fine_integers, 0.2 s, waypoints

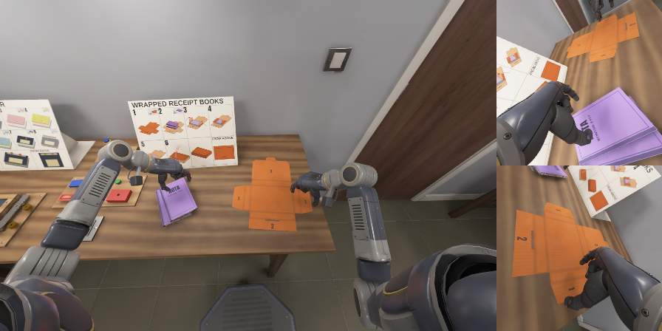R 442 -239 49, -3 -4 -100, 71 70 -5, 52, tips 16 2 124, 15 93 125, 6 43 74, -10 40 66, -21 38 60. L 523 239 66, -6 -3 -100, -45 90 0, 45, tips 15 -6 122, 15 -88 124, 6 -44 74, -10 -40 66, -21 -39 59. Base. Head -4 50. Camera 110 -6 651, 64 -5 -77, -7 -100 0
44153,-23920,4920,-12048,-28840,792,5162,1605,168,12433,1474,9310,12522,595,4349,7420,-991,4002,6647,-2143,3846,6006,52298,23933,6563,7025,-29923,280,4523,1533,-557,12239,1517,-8783,12368,607,-4377,7428,-988,-4030,6595,-2122,-3950,5926,0,0,0,-706,8725

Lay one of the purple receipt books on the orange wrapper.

44447,-10478,6753,-12248,-29488,-823,5239,1468,100,12470,1469,9325,12470,582,4377,7408,-993,4008,6627,-2105,3860,6030,53452,25194,5796,6985,-29737,323,4552,1533,-557,12139,1514,-8840,12266,605,-4373,7434,-1005,-3949,6629,-2101,-3947,5920,73,61,-9,-708,8718
